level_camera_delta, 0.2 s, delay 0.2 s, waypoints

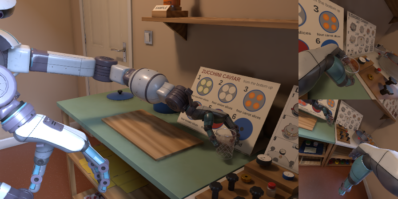R -176 358 507, 0 100 0, 99 0 12, 119, tips 21 -14 152, 30 130 154, 6 130 155. L 284 469 918, 24 62 -74, -95 0 -31, 58, tips 21 -16 153, 30 -94 154, 6 -96 155. Base. Camera 543, 0 32 95, 100 0 0

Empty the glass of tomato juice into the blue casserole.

R499499500500500500500 L500511500500499499485t502474496i500515498m500509498 B500500500
